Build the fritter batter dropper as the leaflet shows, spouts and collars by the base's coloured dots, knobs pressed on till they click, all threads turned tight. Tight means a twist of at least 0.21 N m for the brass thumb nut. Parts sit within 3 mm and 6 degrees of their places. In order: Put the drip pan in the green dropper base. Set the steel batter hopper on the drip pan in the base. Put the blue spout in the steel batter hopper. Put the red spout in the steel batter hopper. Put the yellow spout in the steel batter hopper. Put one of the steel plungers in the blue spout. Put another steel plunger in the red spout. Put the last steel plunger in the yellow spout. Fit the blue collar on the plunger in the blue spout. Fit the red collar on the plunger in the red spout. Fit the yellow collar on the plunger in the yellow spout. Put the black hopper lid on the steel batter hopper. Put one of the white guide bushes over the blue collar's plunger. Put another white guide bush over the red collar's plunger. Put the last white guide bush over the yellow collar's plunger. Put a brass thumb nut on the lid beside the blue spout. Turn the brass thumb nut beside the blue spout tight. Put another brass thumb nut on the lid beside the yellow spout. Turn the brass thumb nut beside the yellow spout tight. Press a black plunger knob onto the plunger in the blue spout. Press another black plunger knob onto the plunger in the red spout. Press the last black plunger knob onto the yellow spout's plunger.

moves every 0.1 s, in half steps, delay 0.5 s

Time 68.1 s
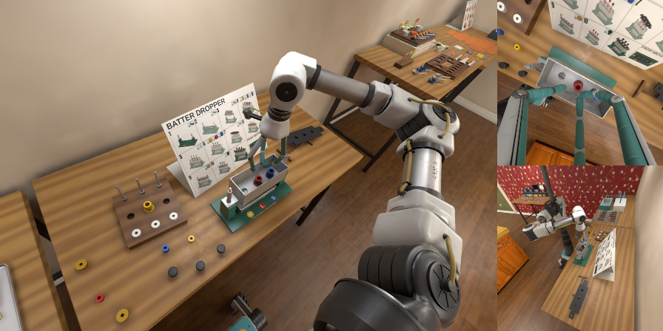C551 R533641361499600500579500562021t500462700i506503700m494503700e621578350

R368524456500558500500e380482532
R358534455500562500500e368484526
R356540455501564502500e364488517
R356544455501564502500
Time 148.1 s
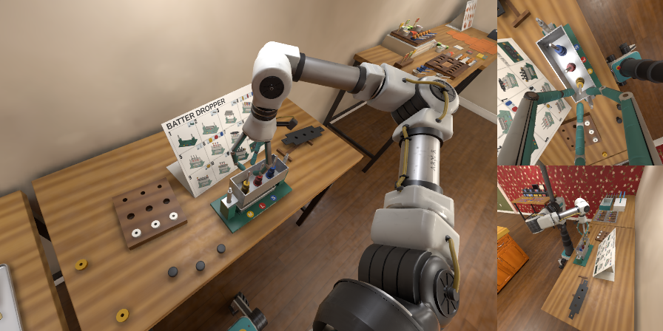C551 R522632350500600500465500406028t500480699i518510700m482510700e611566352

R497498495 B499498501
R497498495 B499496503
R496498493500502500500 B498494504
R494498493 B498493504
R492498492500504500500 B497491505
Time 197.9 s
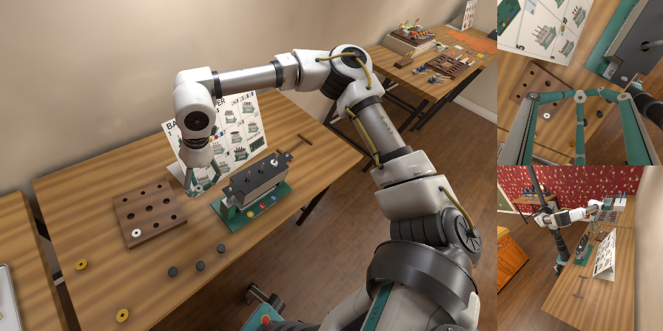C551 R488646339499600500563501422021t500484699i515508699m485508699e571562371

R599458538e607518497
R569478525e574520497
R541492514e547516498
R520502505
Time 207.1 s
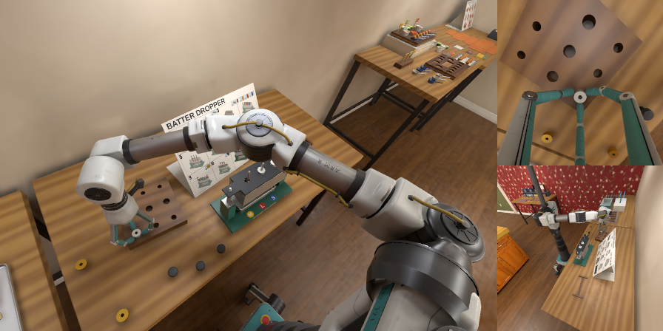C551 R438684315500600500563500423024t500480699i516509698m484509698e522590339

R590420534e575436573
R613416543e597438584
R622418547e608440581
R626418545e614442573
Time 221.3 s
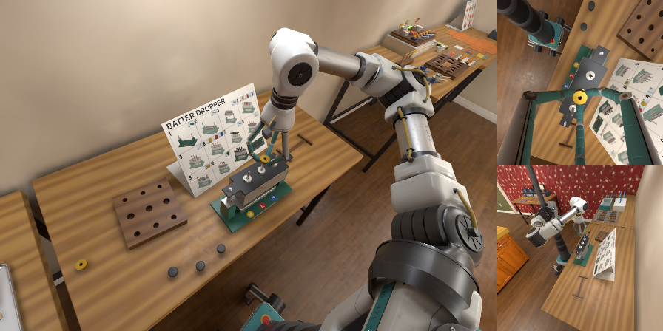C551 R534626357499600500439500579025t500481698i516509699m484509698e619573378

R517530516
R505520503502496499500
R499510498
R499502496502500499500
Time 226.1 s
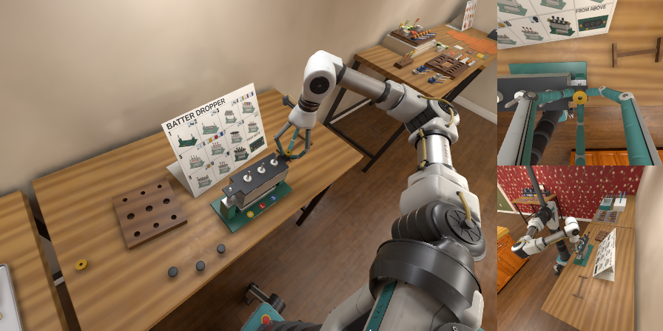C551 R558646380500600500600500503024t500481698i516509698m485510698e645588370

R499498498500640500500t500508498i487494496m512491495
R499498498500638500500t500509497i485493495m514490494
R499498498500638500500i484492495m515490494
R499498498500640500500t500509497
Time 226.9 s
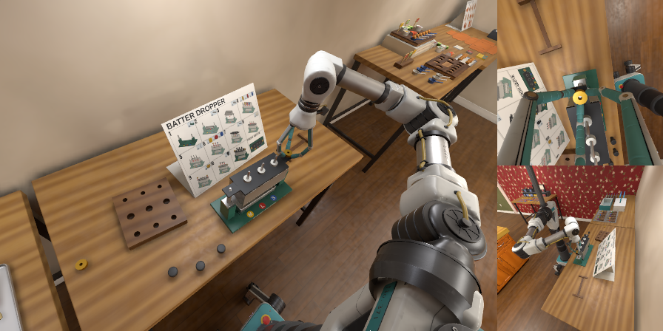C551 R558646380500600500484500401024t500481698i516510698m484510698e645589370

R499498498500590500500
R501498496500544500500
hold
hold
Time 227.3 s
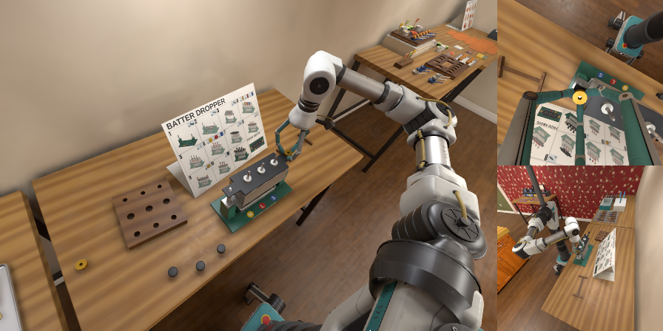C551 R558646380500600500414499449024t500481698i516509698m484509698e645590371

Re507476496
hold
hold
R501498496500496500500t500504499i493496498m508495497
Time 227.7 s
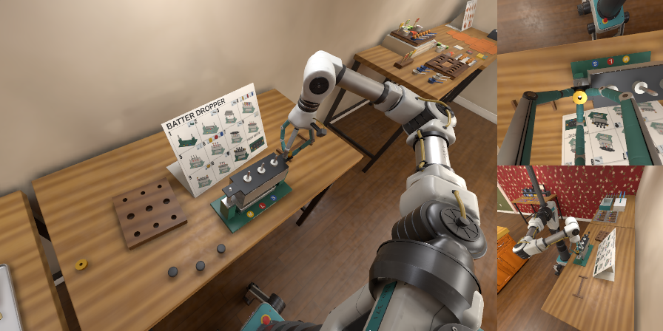C551 R557646380500600500400500498025t500480699i516509698m484509699e644590371

R501498496500490500500t500501499i498499499m503498499
R501498496500476500500t500499500i501500500m499500500
R501498496500458500500t500499500i501501500m499501500
R501496496502424499500t500498500i502501500m499501500
R499496496502392499500t500497500i502501500m499502500
R499496496502370499500t500497500i503501500m498502500
R499498496500364500500
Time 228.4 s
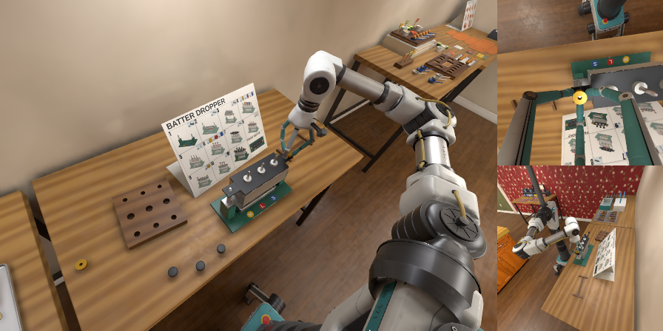C551 R558646380499600500400499495026t500480698i516510698m483509699e645590371

R499498498500362500500t500498500i503501500m497502500
R499496498500362500500t500498501i502501501
R499496496502362499500i502501501m498501500e504496499
R499498496502362499500
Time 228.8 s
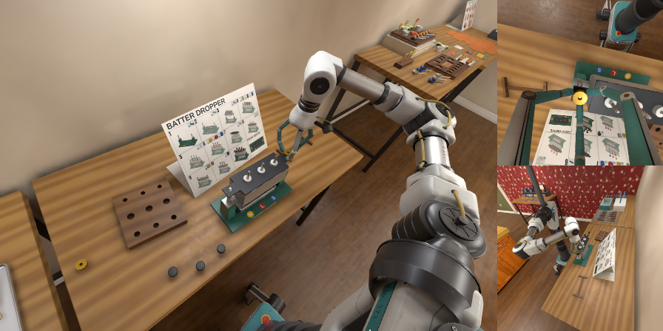C551 R558646380500600500411500454031t500478698i518511698m481510699e645590371

R501498496502362499500
R501498498500362500500
R501496498500362500500
R499496498500362500500
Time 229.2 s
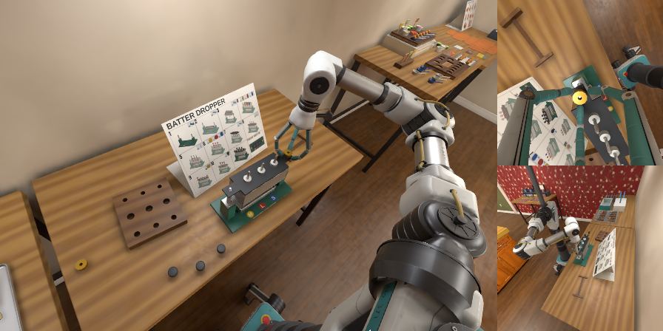C551 R558646380500600499477499403037t500475699i521512699m478513699e644591371

R499498496500362500500
R499498496500362500500e508496498
R501498496501362502500
R501496496501362502500
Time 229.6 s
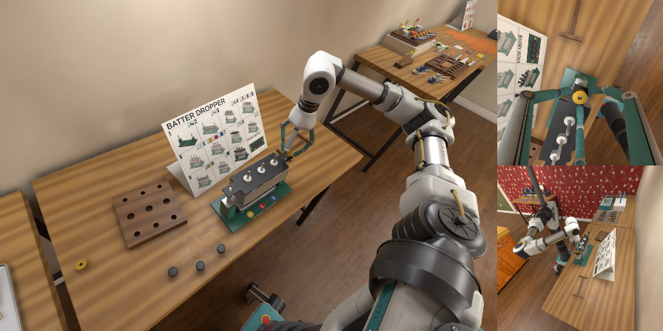C551 R558646380500600500560500420039t500474699i522513699m477513699e644591371

R501496496502362499500
R499498498502360499500
R498498499500360500500
R499498498500362500500
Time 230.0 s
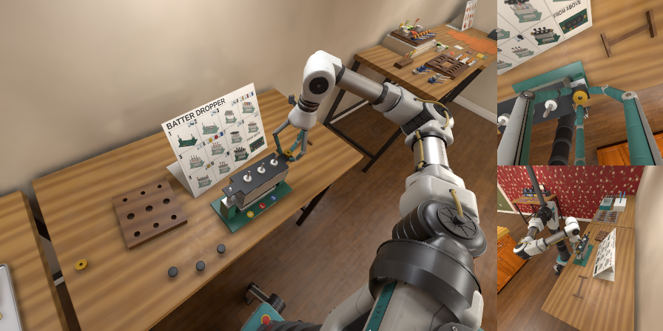C551 R558646380500600499600500494039t500474699i522513699m477513699e644591371

R501496496500362500500e508494498
R501498496500362500500
R499496496500362500500
R499498496500362500500
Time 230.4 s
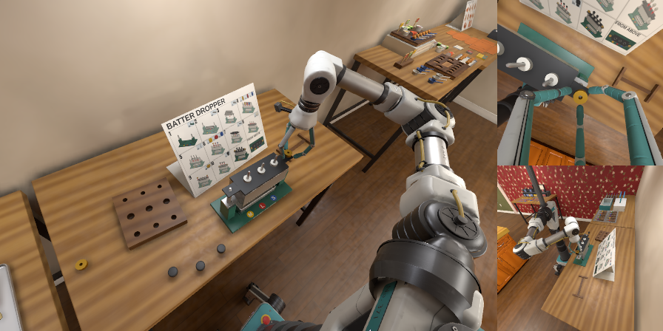C551 R558646380500600500569500573039t500474699i522513699m477513699e644591371

R499498496502362499500
R499498496502370499500
R501496496500410500500
R501496498500456500500
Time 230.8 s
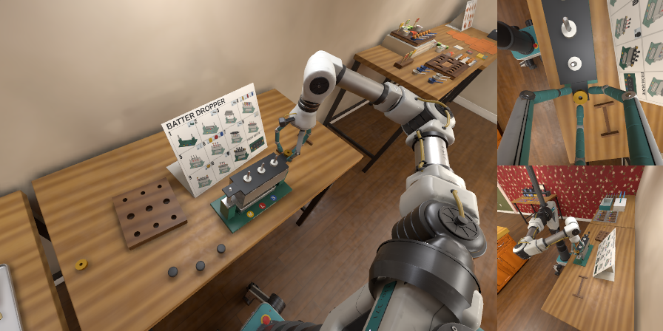C551 R558646380500600500488500599039t500474699i522513699m477513699e644590371

hold
hold
R499498496
Rt500503500i498499500m502499500
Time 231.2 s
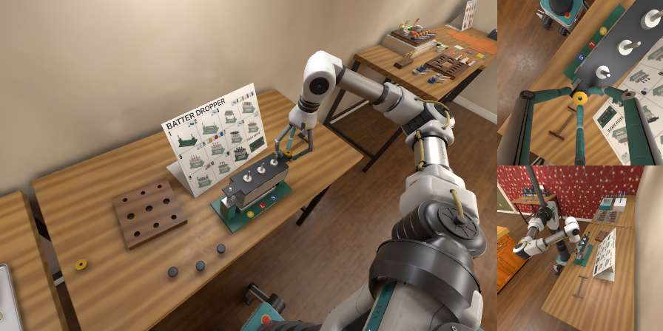C551 R558646380500600500417500556039t500474699i522513699m477513699e644591371

R499498496500502500500t500505500i496498500m504498500
R499498496500504500500t500505500i496498500
R499498496500506500500t500505500i496498500m504498500
R499498498500506500500t500504500i496498500m503498500
R499496498500512500500t500503500m503498500
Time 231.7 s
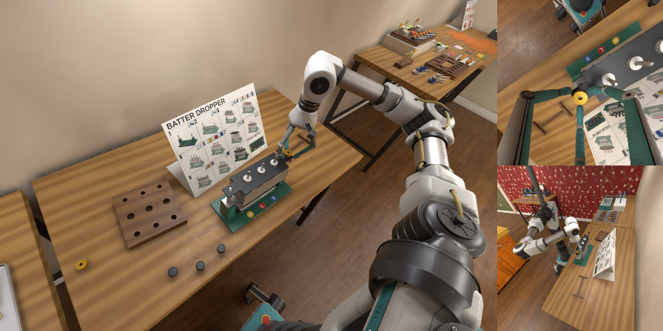C551 R558646380500600500408500539039t500474699i522513699m477513699e644591371

R501496496500520500500t500503499i497498499
R499498496500538500500t500507498i492495497m507495498
R499498496500558500500t500512496i486493495m513492495
R499498496500588500500t500512496i485492494m515490494
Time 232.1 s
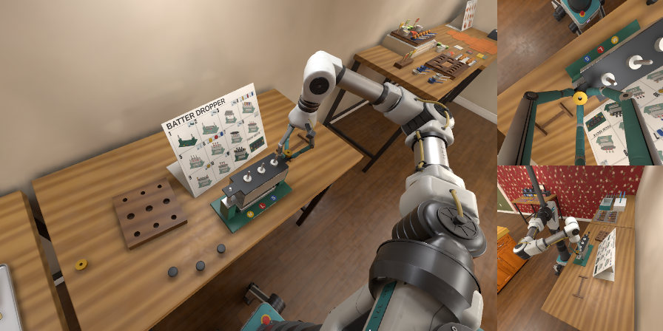C551 R558646380500600500409500541028t500480700i518510699m482511699e644591371

R501496496500614500500t500512496
R499496496500628500500i485492494e508492498
R499496498500634500500t500512496i484492494m514490494
R501496498500634500500m515489494
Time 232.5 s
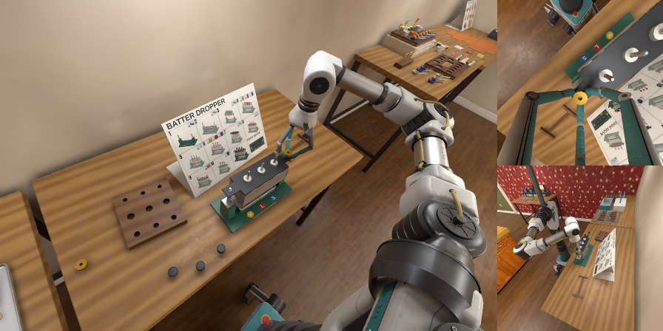C551 R558646380500600500417500556025t500481699i516509699m483510699e644591371

R501496496500636500500
R501496496500636500500i483492494
R501496496500636500500
R501496496500634500500
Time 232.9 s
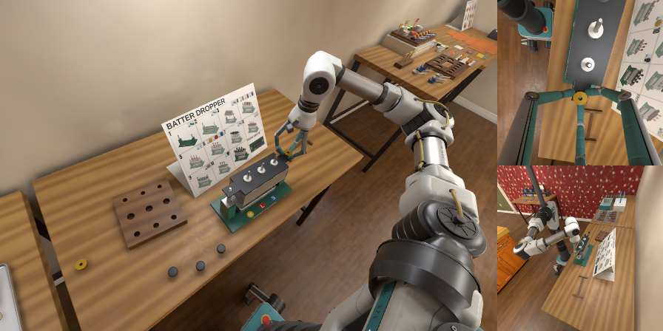C551 R558646380500600500473500596024t500482699i516509699m484510699e644591371

R501496496500634500500
R501496496500634500500
R501496496500634500500e508492498
R501496496500636500500
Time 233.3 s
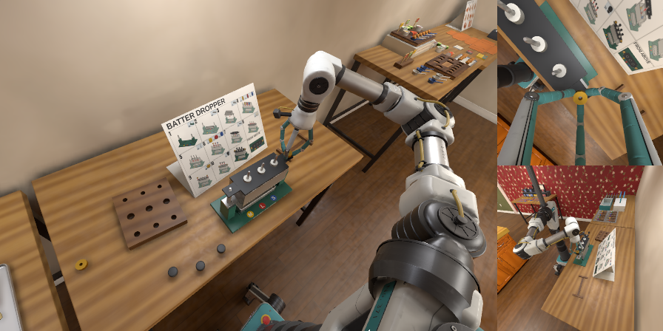C551 R558646380500600500555500584024t500482699i516509699m484510699e644591371

R501496496500636500500
R501496496500636500500
R501496496500634500500
R500496494500634500500
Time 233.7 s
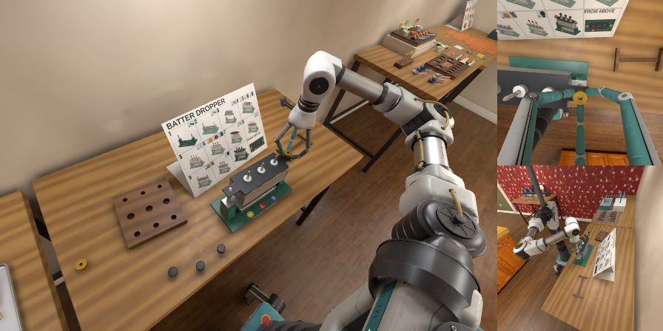C551 R558646380500600500599500514024t500482699i516509699m484510699e644591371

R498496494500634500500
R499496496500636500500
R499496496500636500500
R499496496500634500500
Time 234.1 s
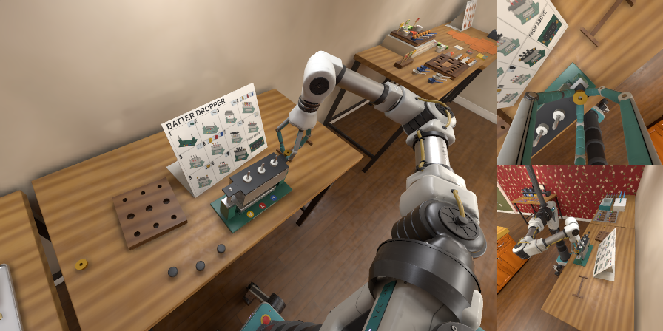C551 R558646380500600500576500435024t500482699i516509699m484510699e645590371

R499496496500634500500e508496498
R499496496500634500500
R499496496500636500500
R499496496500636500500
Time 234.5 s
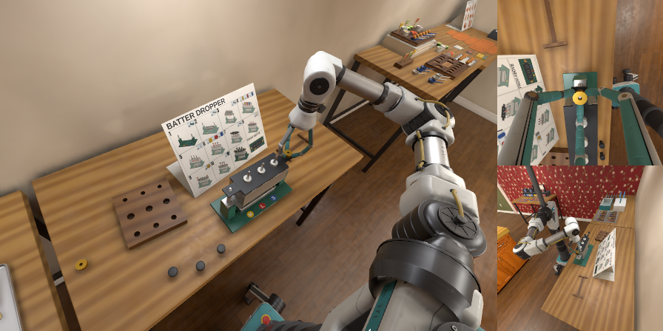C551 R558646380500600500501500400024t500482699i516509699m484509699e645591371

R499496496500628500500
R499496496501588502500t500513496m514489494
hold
R499496496500512500500
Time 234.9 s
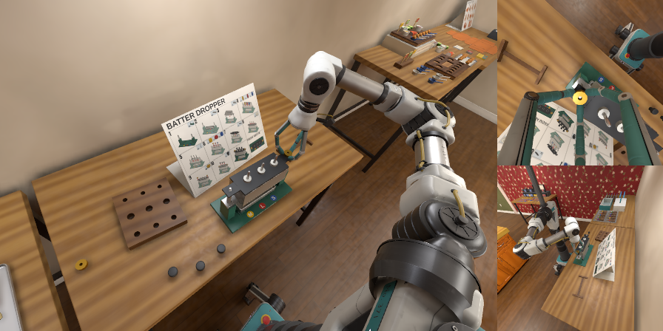C551 R558646380500600500426500433024t500482699i516509699m484509699e644590371

hold
hold
R499496498500496500500t500510497i488494496m512492496
R499496498500490500500t500503499i496498499m504497499
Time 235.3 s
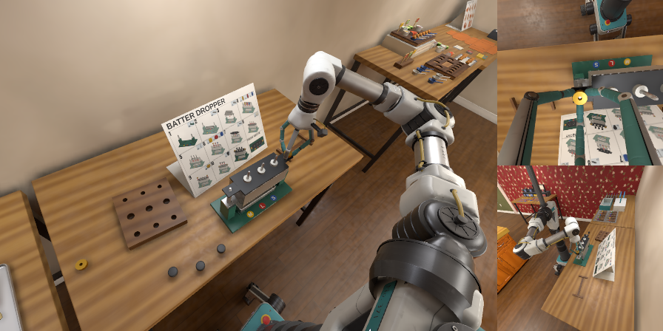C551 R558646380500600500400500495024t500482699i515509699m483509699e644591371

R499496498500476500500t500499500i501500500m499500500
R499496498500458500500t500499500i501500500m499501500
R499498498500424500500t500499500i502501500m499502500
R499498498500390500500t500498500m498502500e510496497
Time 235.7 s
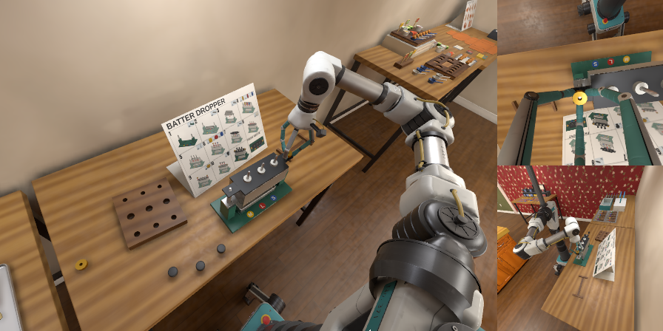C551 R558646380500600500400500498024t500482699i515509699m483509699e644591371

R499498498500370500500t500495500i505502500m496503500
R501496498502364501500t500495500i505502500
R501498496502362499500i504502500
R501498496502362499500m499501500
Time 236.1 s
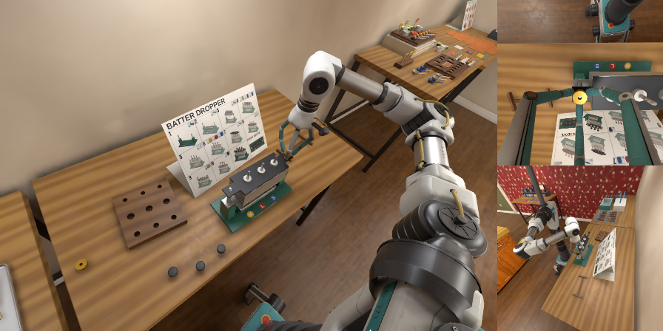C551 R558646380500600500402500479028t500480699i517510699m482509699e644591371

R499498496500362500500
R499498498500362500500
R501496498500362500500e508494498
R501496496502362499500
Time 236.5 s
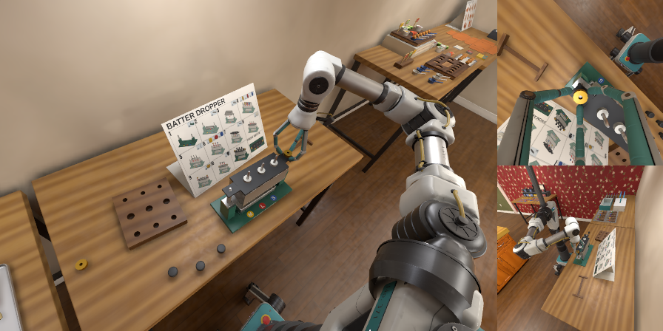C551 R558646380500600500447500415038t500474699i522512699m478512699e644590371

R499496496502362499500
R499498496500360500500
R499498498500360500500
R499498498500362500500
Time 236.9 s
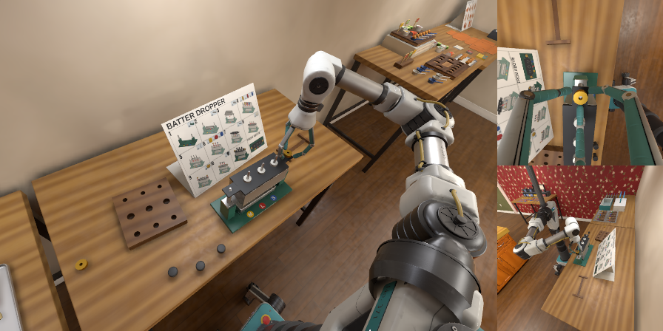C551 R558646380500600500531500405039t500474699i523513699m477513699e644591371

R501498496500362500500
R501496496500362500500
R499498496500362500500
R499498498501362502500e507498496
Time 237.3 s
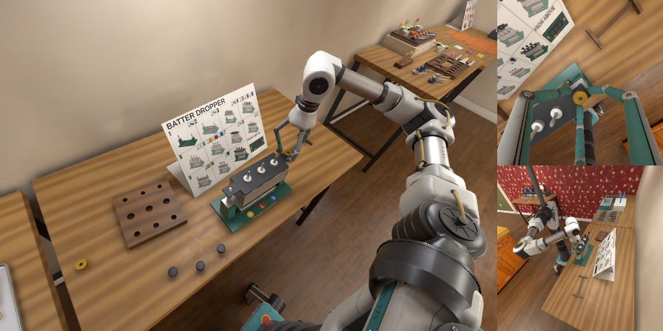C551 R558646380500600500593500463039t500474699i523513699m477513699e644590371

R499498498500362500500
R501496498502362499500
R501498496502362499500
R499498496500362500500
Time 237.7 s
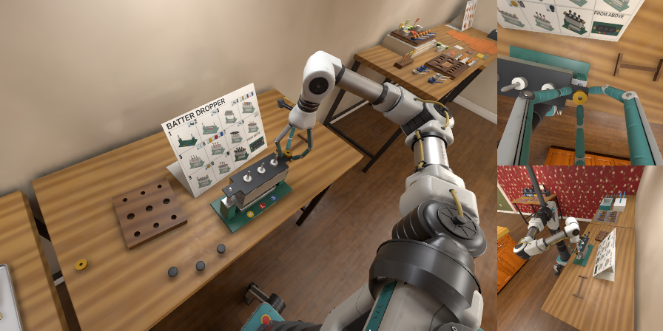C551 R558646380500600500588500548039t500474699i523513699m477513699e644591371

R499496496500362500500e508496498
R499496496500362500500
R499496498500362500500
R501498496500370500500
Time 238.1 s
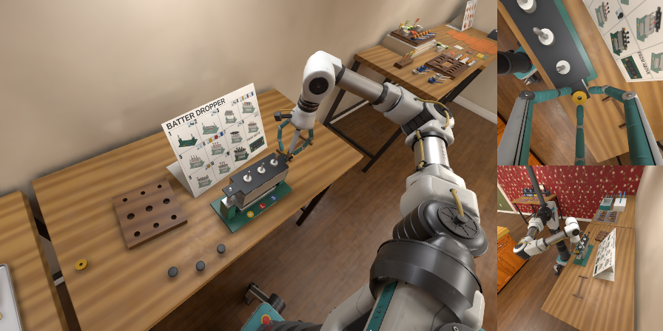C551 R558646380500600500520500598040t500474699i523513699m477513699e644591371

R501498496500410500500
R501498496500456500500
hold
hold
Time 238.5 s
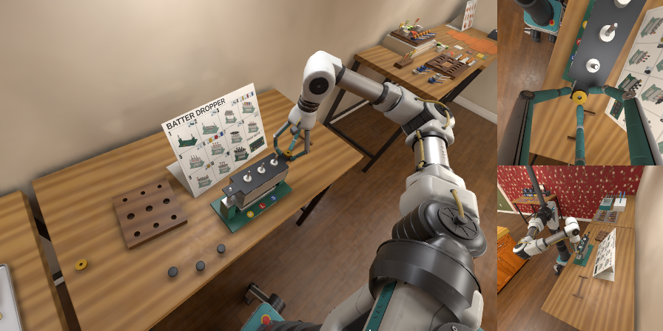C551 R558646380500600500438500578040t500474699i523513699m477513699e644591371

hold
Rt500502500i498499500m502499500
R499496496502504499500t500507500i496498500m504498500
Rt500504500i496498500
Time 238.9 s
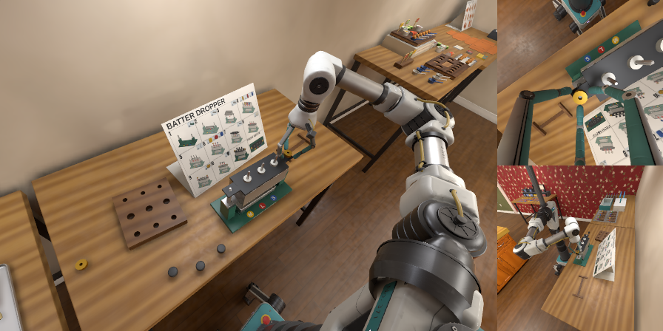C551 R558646380500600500408500539039t500474699i523513699m477513699e644591371

R499498498500506500500t500504500i496498500m504498500
R499498498500512500500t500504500i496498500m504498500
R499498498500520500500i496498500m504498500
R499498496500538500500t500502499i496498499m503498499
R499498496500560500500t500506498i491495497m508495497
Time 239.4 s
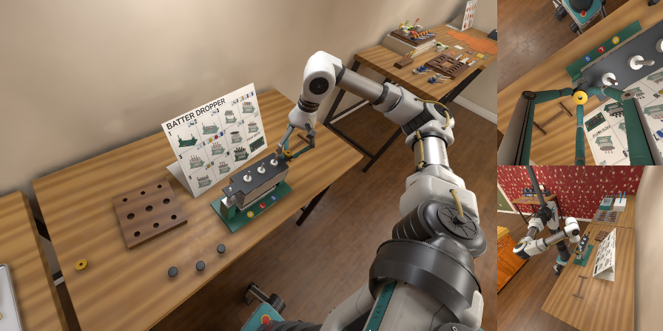C551 R558646380500600500408500540032t500478699i520512699m480512699e644591371

R499498496500590500500t500511496i485492494m513492495
R499496496500614500500t500509497i489495496m509494496
R499496496500628500500e512494497
R499496498500634500500t500508498
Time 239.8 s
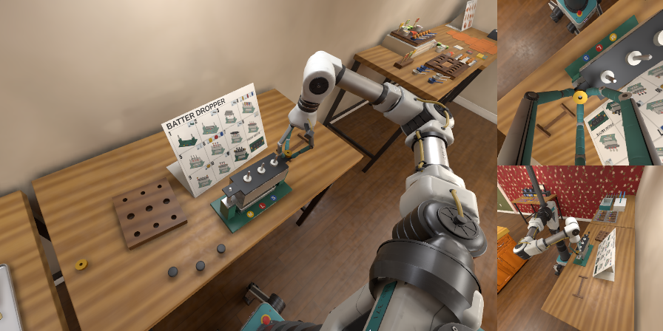C551 R558646380500600500412500548026t500480700i518510700m484510699e644591371

R499496498500634500500
R499496498500634500500
R499496496500636500500
R499496496500636500500
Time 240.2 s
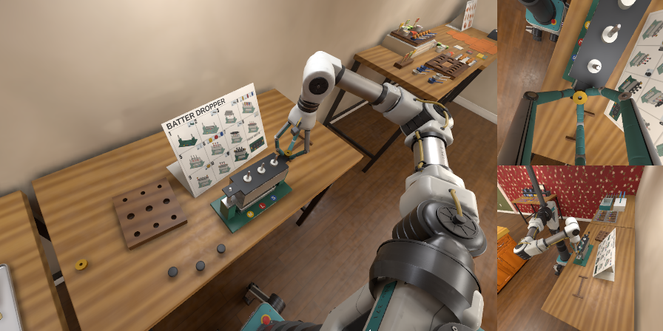C551 R558646380500600500453500588024t500481699i516509699m484509699e644591371

R499496496502636499500
R499496498502634499500
R499496498500634500500e510492497
R499496498501636502500
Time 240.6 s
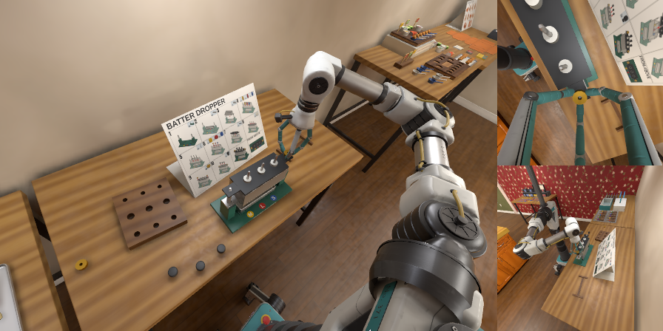C551 R558646380500600499535501594024t500481699i516509699m484509699e644591371

R499496498500636500500t500507498i491494497m510493497
R499498496500636500500t500508497i489492496m513492496
R499498498500634500500t500510497i487491495m514491495
R499496498500634500500t500508498i489492496m512492496
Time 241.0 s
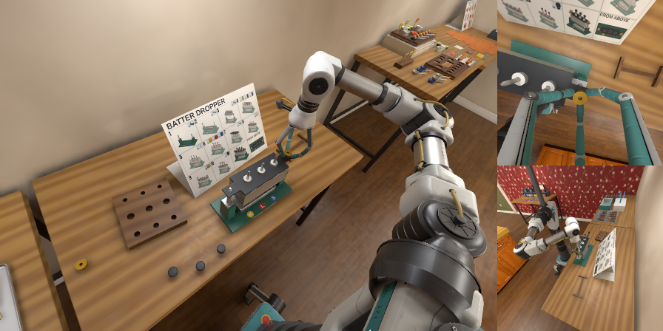C551 R558646380500600500594500535024t500481699i516510699m484510699e644591371

R501496498500636500500t500509497i486491495m514490495
R499496498500636500500t500511497i485491494m515489494
R499496498500636500500
R499496498500634500500
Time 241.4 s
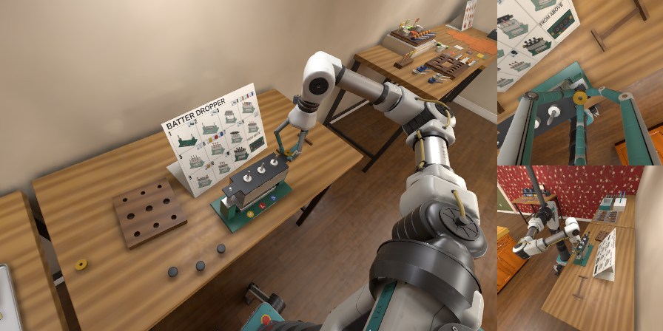C551 R558646380500600500588500453024t500482698i516510699m484510699e644590371

R499496496500634500500t500510497i484490494e506496498
R499496496500636500500
R499496498500636500500
R499498498500636500500t500509497i485492495m512491495
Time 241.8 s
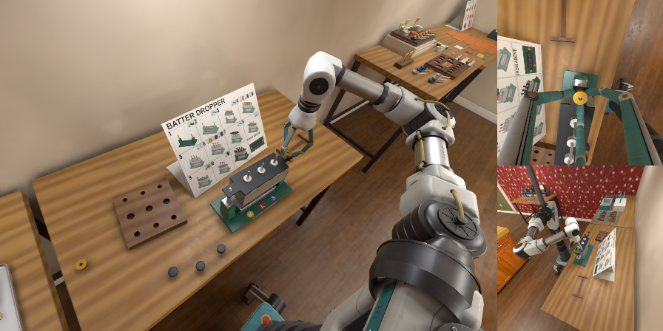C551 R558646380500600500522500403024t500482698i516510699m484510699e645591371

R499496498500634500500t500511497i483492494m514490495
R499496498500628500500
R499496498500588500500m513490495
R501496496500544500500t500510497i485493495m511491496
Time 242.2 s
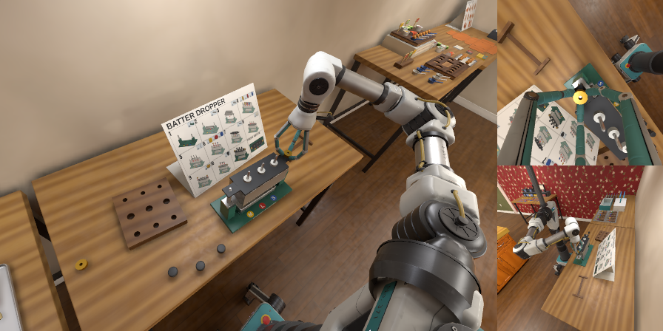C551 R558646380500600500441500419024t500482699i517509699m485509699e644590371

Rt500511496i483492494m513490495
Rt500509497i486494495m511492496
Rt500507498i489495496m509493496
R499496498500498500500t500505499i492496498m506495498
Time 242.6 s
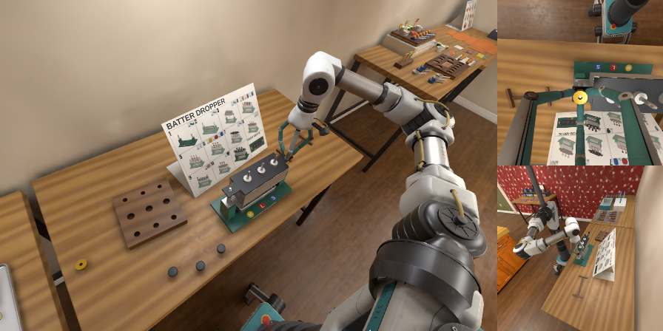C551 R558646380500600500401500487024t500481699i517509699m485509699e644591371

R499496498500496500500t500502499i497498499m502498499
R499496498500490500500t500500499i501500500m499500500
R499496496500476500500t500499500i501501500m499501500
R499496496500458500500t500499500i501501500m499501500
R499498496500422500500t500498500i501501500m498501500e508494498
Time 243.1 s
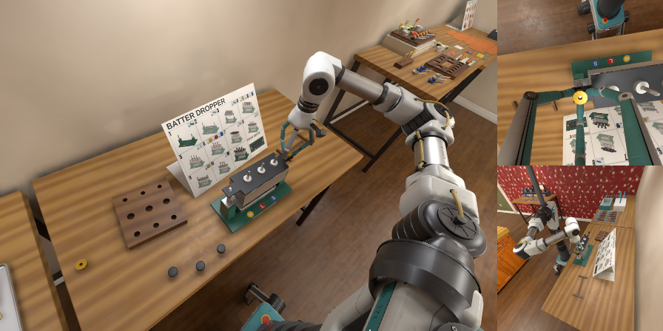C551 R558646380500600500400500498024t500481698i516510699m484509699e644591371

R499498496500390500500t500495500i504502500m495503500
R501496496500370500500t500494501
R501498496502364499500t500497501
R501498496502362499500i502501500m498501500
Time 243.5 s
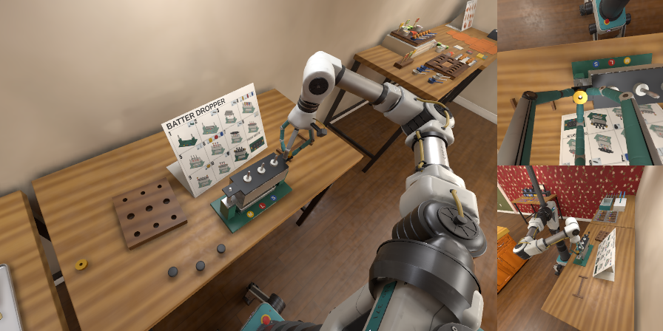C551 R558646380500600500400500491027t500480698i518511699m483510699e644591371

R499498496500362500500
R499496498500362500500
R499496498500362500500t500499500
R501498498502362499500e510494497
